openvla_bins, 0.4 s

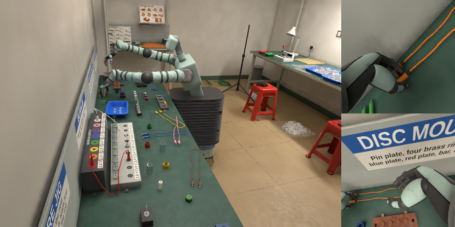R -544 -435 2020, 9 93 -36, -92 22 33, 29, tips 12 18 104, 20 60 105, 5 61 105. L -538 -149 1879, -5 90 44, 98 -5 21, 18, tips 13 -24 105, 20 -55 105, 5 -54 105. Base. Camera 747, 5 -89 -45

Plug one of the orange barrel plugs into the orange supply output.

128 128 128 128 128 128 94 128 128 128 128 128 128 128 128 128 128 128 128 128 128 128 0 128 125 127 128 132 128 128 132 128 128 128 128
